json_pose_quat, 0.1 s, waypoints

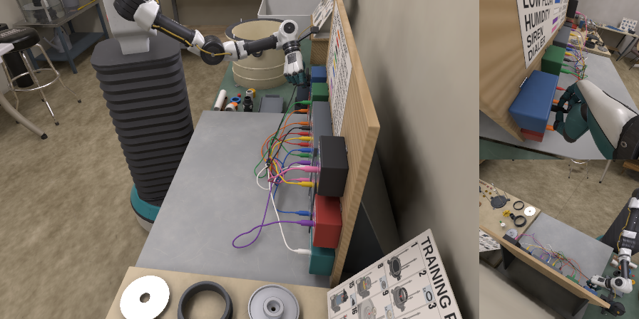R 609 -393 956, 37 -20 -91, -46 -89 1, 1, tips 14 35 106, 18 57 110, 7 46 63, -10 43 55, -22 42 50. Base. Camera 157 -1503 1583, 12 76 -64, 98 -20 -5
{"arm": {"position": [0.609, -0.393, 0.956], "rotation": [0.058, 0.949, -0.230, 0.207], "gripper": 0.001, "thumb": [0.014, 0.035, 0.106], "index": [0.018, 0.057, 0.110], "middle": [0.007, 0.046, 0.063], "ring": [-0.010, 0.043, 0.055], "little": [-0.022, 0.042, 0.050]}, "base": [0.000, 0.000, 0.000]}

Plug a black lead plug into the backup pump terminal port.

{"arm": {"position": [0.608, -0.392, 0.956], "rotation": [0.057, 0.949, -0.228, 0.209], "gripper": 0.000, "thumb": [0.015, 0.035, 0.106], "index": [0.018, 0.056, 0.110], "ring": [-0.011, 0.044, 0.055]}}
